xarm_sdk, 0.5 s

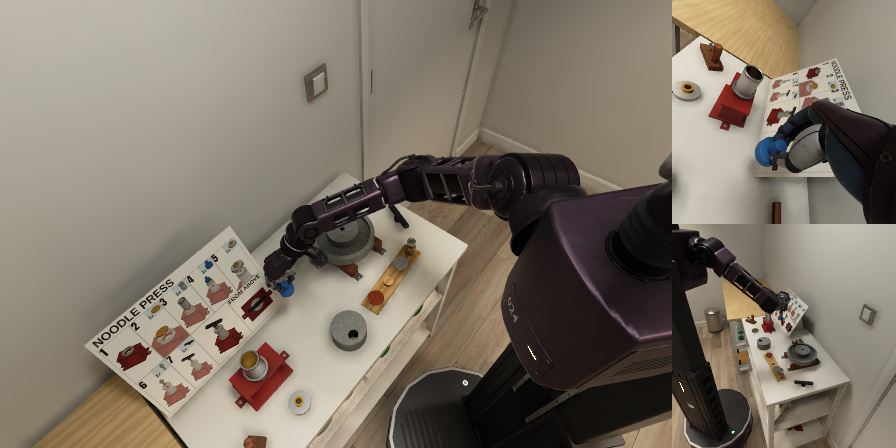R 487 -326 215, 0 0 -100, 94 33 0, 11, tips 12 26 104, 20 49 105, 6 49 105, -8 36 47, -18 36 43. Base. Camera 371 169 1097, -4 -59 -80, -99 15 -7
arm.set_servo_cartesian([486.8, -325.6, 214.8, -179.7, 0.0, 109.1])
arm.set_gripper_position(115)
arm.move_thumb(12.3, 25.7, 104.1)
arm.move_index(19.6, 49.3, 105.2)
arm.move_middle(5.7, 49.0, 105.3)
arm.move_ring(-8.5, 36.2, 46.8)
arm.move_little(-18.4, 35.5, 42.6)
base.move(0.0, 0.0, 0.0)

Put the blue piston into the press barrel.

arm.set_servo_cartesian([491.7, -290.8, 212.5, -179.7, 0.0, 118.0])
arm.set_gripper_position(0)
arm.move_thumb(13.7, 39.1, 99.7)
arm.move_index(18.3, 42.1, 102.6)
arm.move_middle(5.2, 42.0, 102.3)
arm.move_ring(-8.5, 36.3, 46.5)
arm.move_little(-18.2, 35.6, 42.7)
